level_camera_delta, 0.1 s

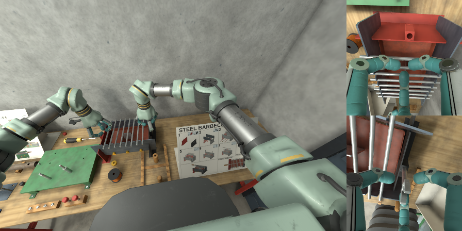R -134 530 430, 1 100 1, 99 -1 -12, 35, tips 0 -26 133, 22 13 132, -22 13 132. L -373 533 391, 17 99 1, -64 10 76, 16, tips 0 16 133, 14 -8 133, -14 -8 133. Base. Camera 1522, 0 72 69, 100 0 0

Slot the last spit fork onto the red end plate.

R501465499t500500500i499500500m501500500 L500500500500500500499t500500500i501499500m500500500 B500500500
